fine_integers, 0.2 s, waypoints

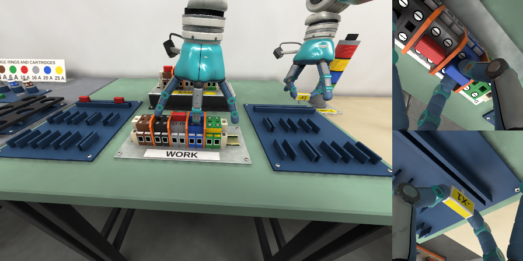R 575 -230 56, -24 -1 -97, 5 -100 0, 29, tips 0 -19 122, 88 0 116, 0 23 122, -88 0 115. L 409 42 63, 0 6 -100, 100 6 0, 5, tips 0 10 122, 77 0 121, 0 -8 122, -75 0 122. Base. Head 7 36. Camera 163 11 206, 80 10 -59, 13 -99 0
57511,-22965,5632,31135,725,-3798,2937,0,-1939,12183,8759,0,11569,0,2338,12242,-8796,0,11492,40880,4172,6251,-21265,-22574,-680,518,0,1015,12182,7721,0,12141,0,-843,12231,-7530,0,12210,0,0,0,1298,6280

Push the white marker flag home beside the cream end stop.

57491,-22982,7925,31130,714,-3826,1453,0,361,10727,8469,0,11739,0,-1165,9944,-8252,0,11861,40934,4190,6076,-21243,-22568,-548,0,0,-1405,10446,7712,0,12147,0,2349,9395,-7550,0,12176,21,0,0,1300,6279
